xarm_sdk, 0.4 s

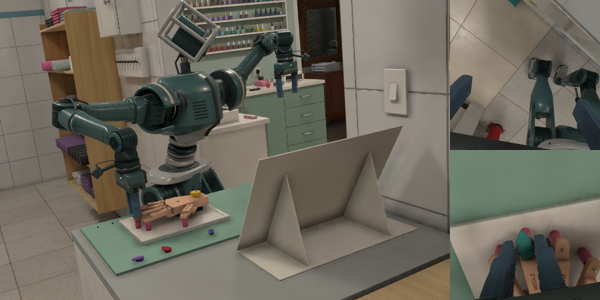R 267 -570 72, -1 2 -100, -92 40 2, 21. L 307 281 279, 0 0 -100, 0 -100 0, 110. Base. Camera 1290 -1471 529, -59 78 -22, 81 58 -11
right.set_servo_cartesian([266.9, -570.0, 72.3, 179.1, 0.6, -113.5])
right.set_gripper_position(164)
left.set_servo_cartesian([307.3, 280.6, 278.6, 180.0, 0.0, 0.0])
left.set_gripper_position(850)
base.move(0.0, 0.0, 0.0)

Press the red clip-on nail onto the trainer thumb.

right.set_servo_cartesian([267.1, -570.8, 79.9, 179.0, 0.7, -113.5])
right.set_gripper_position(232)
left.set_servo_cartesian([307.1, 280.8, 278.0, 180.0, 0.0, 0.0])
base.move(-0.1, -0.1, 0.0)
